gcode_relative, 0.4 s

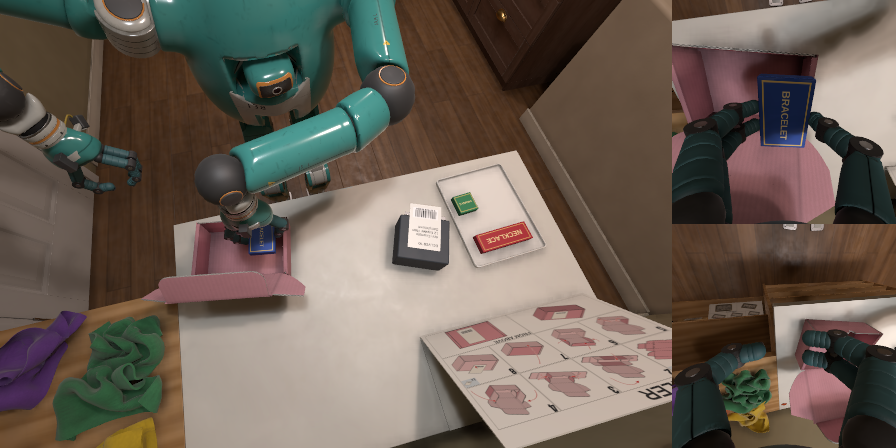R 330 -347 180, 17 20 -96, -5 98 20, 36, tips 0 -27 130, 12 26 130, -12 26 131. L 495 -85 145, 0 0 -100, 15 99 0, 51, tips 0 35 146, 12 -33 147, -12 -33 146. Base. Camera 736 21 751, -35 8 -93, 24 97 0

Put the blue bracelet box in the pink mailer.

T1 G91 G1 X0.0 Y0.0 Z0.0 A0.0 B0.0 C0.0 S35.7
T2 G91 G1 X-5.7 Y-32.8 Z-21.5 A-0.2 B-0.3 C-0.9 S35.9
